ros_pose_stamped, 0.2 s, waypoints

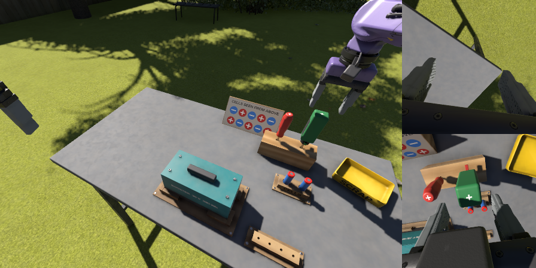R 569 -340 261, 0 0 -100, -41 -91 0, 66. L 393 436 308, 0 0 -100, 0 100 0, 94. Base. Head 3 45. Camera 131 4 570, 70 3 -71, 5 -100 0
right_pose: {position: {x: 0.5691, y: -0.3401, z: 0.2612}, orientation: {x: 0.978, y: -0.208, z: 0.001, w: 0.000}}
right_gripper: {position: 0.0660}
left_pose: {position: {x: 0.3934, y: 0.4359, z: 0.3080}, orientation: {x: 0.000, y: -1.000, z: 0.000, w: 0.000}}
left_gripper: {position: 0.0940}
base: {forward: 0.0000, left: 0.0000, turn_left: 0.000}
head: {pan: 0.048, tilt: 0.793}

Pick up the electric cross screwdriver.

right_pose: {position: {x: 0.5692, y: -0.3399, z: 0.2601}, orientation: {x: 0.978, y: -0.208, z: 0.000, w: 0.001}}
left_pose: {position: {x: 0.3934, y: 0.4358, z: 0.3079}, orientation: {x: 0.000, y: -1.000, z: 0.000, w: 0.000}}
